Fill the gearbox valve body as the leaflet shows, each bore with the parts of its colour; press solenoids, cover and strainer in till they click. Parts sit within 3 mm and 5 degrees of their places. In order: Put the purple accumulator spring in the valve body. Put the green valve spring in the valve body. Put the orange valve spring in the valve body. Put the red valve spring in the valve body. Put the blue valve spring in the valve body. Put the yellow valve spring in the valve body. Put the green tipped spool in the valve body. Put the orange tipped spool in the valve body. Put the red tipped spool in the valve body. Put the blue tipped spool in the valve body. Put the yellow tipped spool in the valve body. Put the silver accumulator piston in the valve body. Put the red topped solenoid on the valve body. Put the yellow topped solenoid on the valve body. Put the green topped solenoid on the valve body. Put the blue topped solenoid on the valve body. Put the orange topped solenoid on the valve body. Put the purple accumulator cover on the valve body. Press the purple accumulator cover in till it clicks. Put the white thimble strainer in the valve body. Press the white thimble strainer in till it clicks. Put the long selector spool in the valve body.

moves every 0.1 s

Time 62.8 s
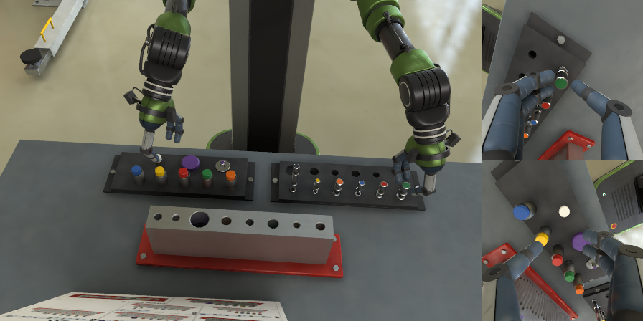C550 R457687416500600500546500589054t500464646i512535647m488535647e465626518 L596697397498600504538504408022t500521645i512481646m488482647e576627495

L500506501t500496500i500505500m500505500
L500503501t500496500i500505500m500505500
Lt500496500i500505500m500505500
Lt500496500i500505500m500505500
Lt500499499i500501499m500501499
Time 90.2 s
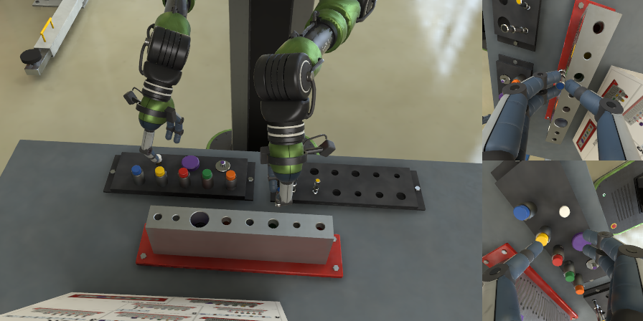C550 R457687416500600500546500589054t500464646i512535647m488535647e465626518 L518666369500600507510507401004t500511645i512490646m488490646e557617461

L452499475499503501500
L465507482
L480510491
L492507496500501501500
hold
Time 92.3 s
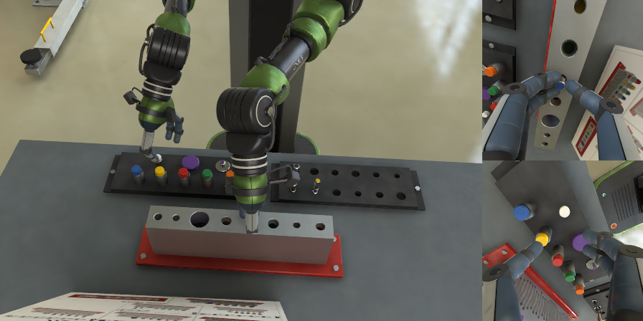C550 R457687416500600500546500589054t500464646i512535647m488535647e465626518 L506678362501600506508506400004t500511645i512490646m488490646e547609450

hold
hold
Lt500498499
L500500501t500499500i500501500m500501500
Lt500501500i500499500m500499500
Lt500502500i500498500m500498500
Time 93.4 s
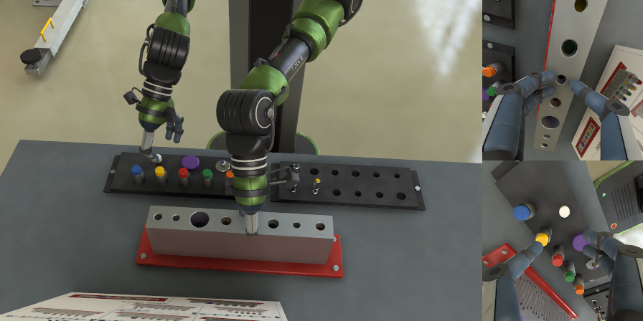C550 R457687416500600500546500589054t500464646i512535647m488535647e465626518 L506678362501600506508505400018t500518645i512483646m488483646e547609450

L503496502t500500501i500499500m500499500
L507489506t500499500i500501500
L515483514500499500500i500501500
L530481528500497500500
L543484540501495500500
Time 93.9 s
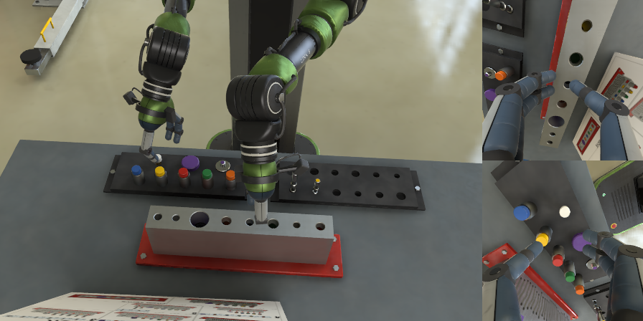C550 R457687416500600500546500589054t500464646i512535647m488535647e465626518 L510674365501600505509505401019t500518645i512483646m488482646e551613455

L552489548501494501500
L555494550501493501500
L555501551501492501500
L553510550501492500500
L551521548502492500500
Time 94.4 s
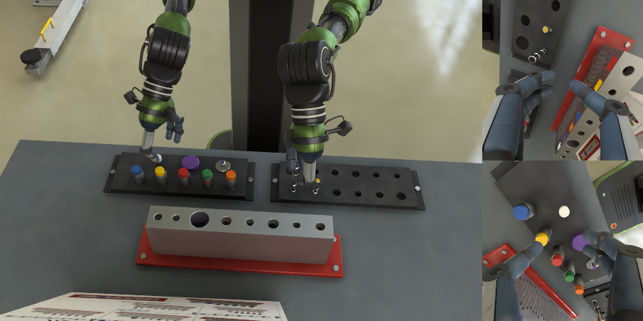C550 R457687416500600500546500589054t500464646i512535647m488535647e465626518 L533673388499600506520506402018t500518645i512483646m488482646e565624478

L546532543501493500500
L537544534501493500500
L526549524501495500500
L515546514501496500500
L507534507
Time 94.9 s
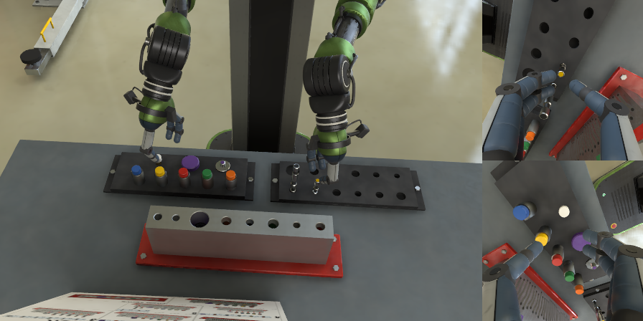C550 R457687416500600500546500589054t500464646i512535647m488535647e465626518 L545689399498600507527508404018t500518645i512483646m488482646e573626492

L502520503
hold
hold
hold
L500504502t500498500i500502500m500502500
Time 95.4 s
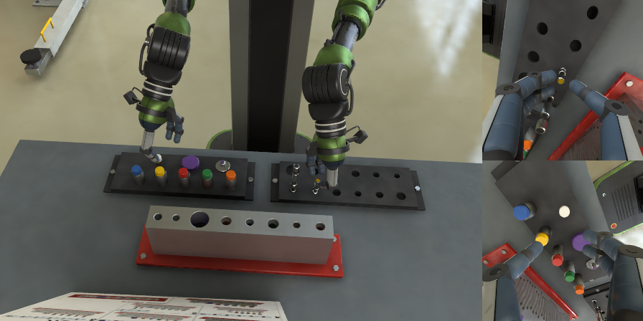C550 R457687416500600500546500589054t500464646i512535647m488535647e465626518 L546694400498600508528508404018t500518645i512483646m488482646e573626492

L499509502t500496500i500505500m500504500
L499512501t500496500
L500510500499500500500t500496500i500505500m500504500
L500507501t500495500i500505500m500504500
Li500505500m500504500
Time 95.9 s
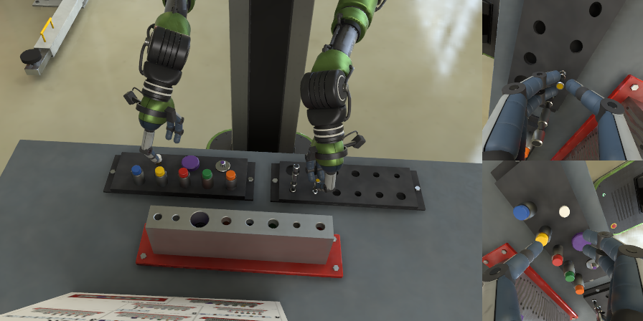C550 R457687416500600500546500589054t500464646i512535647m488535647e465626518 L546698400498600507528507404008t500513645i512489647m488487646e573626492

Lt500495500i500505500m500504500
Lt500495500i500505500m500504500
Lt500499500i500501500m500501500
Lt500498499i500501499m500502499
hold
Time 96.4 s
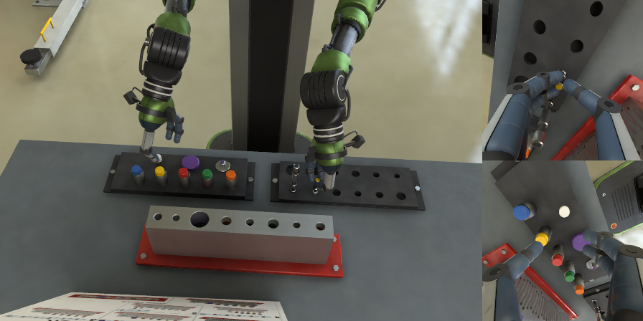C550 R457687416500600500546500589054t500464646i512535647m488535647e465626518 L546699400498600507528507404002t500510646i512492647m488489647e573626492

Lt500496499i500503499m500504499
L501494501
L501485501
L499472496500501500500
L495459489500502500500
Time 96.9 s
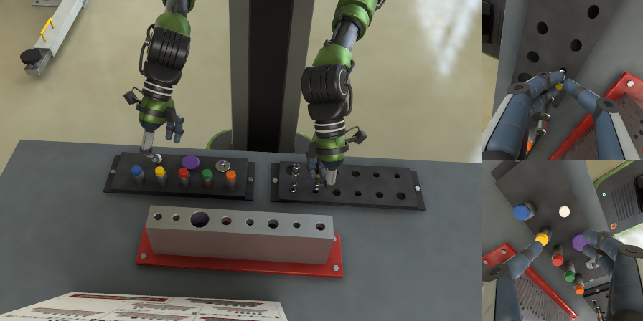C550 R457687416500600500546500589054t500464646i512535647m488535647e465626518 L546693399498600507528507404000t500509646i512493647m488490647e573626493

L490451479500504500500
L485451469500506500500
L482455460500507500500
L479459455500508500500
L478463451500508500500
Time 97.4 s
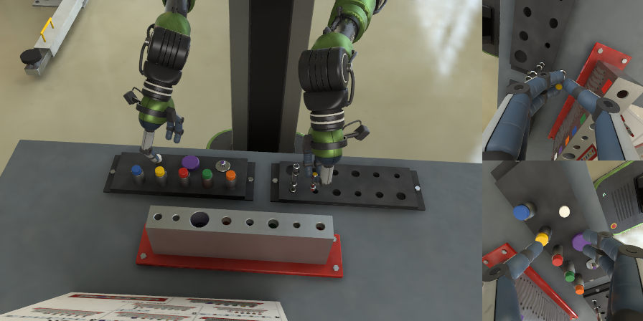C550 R457687416500600500546500589054t500464646i512535647m488535647e465626518 L539675384499600507519507402000t500509646i512493647m488490647e568625480

L477467450500508500500
L477473449500508500500
L478481450500507500500
L481492457500506500500
L487504469
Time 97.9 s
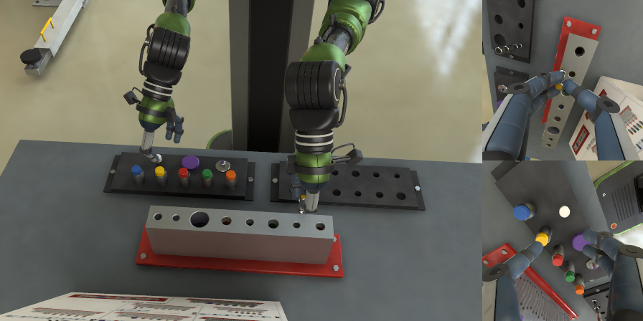C550 R457687416500600500546500589054t500464646i512535647m488535647e465626518 L530666364500600508509508401000t500509646i512493647m488490647e560617459

L492509483
hold
L499502499
hold
hold
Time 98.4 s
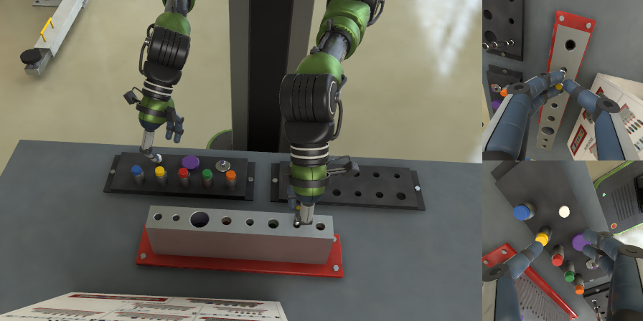C550 R457687416500600500546500589054t500464646i512535647m488535647e465626518 L529669361500600508508508401000t500509646i512493647m488490647e559615455

hold
L501502500499501501500
L502503499
L502505500500500501500
L502507500
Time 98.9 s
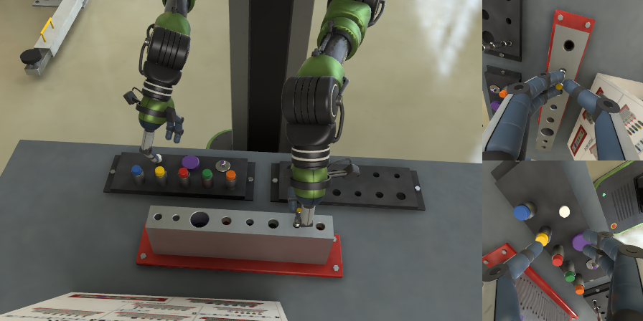C550 R457687416500600500546500589054t500464646i512535647m488535647e465626518 L529670360499600507507507401000t500509646i512493647m488490647e559615455

L501511501
L500516501
L500519501
L500519501
L501513501
